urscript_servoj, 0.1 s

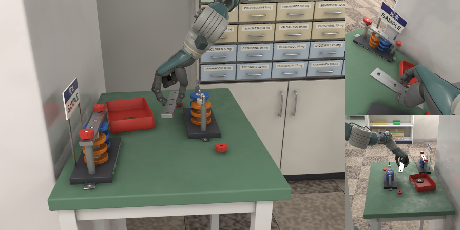R joints 74 20 -100 94 35 -71 88, 567 47 100, -1 0 -100, 100 0 -1, 23, tips 15 28 124, 24 66 125, 6 66 125, -10 42 56, -22 42 51. Torso joints 826. Camera 451 920 406, 12 -92 -37, -99 -12 -3
servoj([1.2901, 0.3511, -1.7517, 1.6350, 0.6153, -1.2360, 1.5415])
rq_move(194)
set_thumb([0.015, 0.028, 0.124])
set_index([0.024, 0.066, 0.125])
set_middle([0.006, 0.066, 0.125])
set_ring([-0.010, 0.042, 0.056])
set_little([-0.022, 0.042, 0.051])
set_torso([0.826])

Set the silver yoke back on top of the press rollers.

servoj([1.3269, 0.4665, -1.7378, 1.8223, 0.6285, -1.2765, 1.5229])
rq_move(234)
set_thumb([0.017, 0.046, 0.119])
set_index([0.023, 0.058, 0.123])
set_middle([0.006, 0.057, 0.122])
set_ring([-0.011, 0.042, 0.056])
set_little([-0.021, 0.041, 0.051])
